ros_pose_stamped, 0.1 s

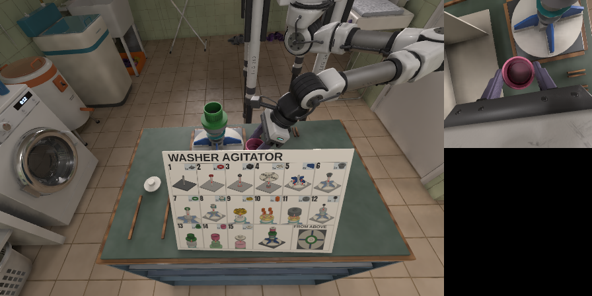R 604 -197 139, 1 -49 -87, -100 -1 0, 58. Base. Camera 996 -268 627, -62 -5 -78, 0 100 -7
pose: {position: {x: 0.6041, y: -0.1974, z: 0.1386}, orientation: {x: 0.685, y: -0.682, z: 0.183, w: 0.179}}
gripper: {position: 0.0576}
base: {forward: 0.0000, left: 0.0000, turn_left: 0.000}

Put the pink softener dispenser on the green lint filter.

pose: {position: {x: 0.5904, y: -0.2167, z: 0.1866}, orientation: {x: 0.682, y: -0.684, z: 0.184, w: 0.183}}
gripper: {position: 0.0476}
base: {forward: 0.0000, left: -0.0001, turn_left: 0.000}
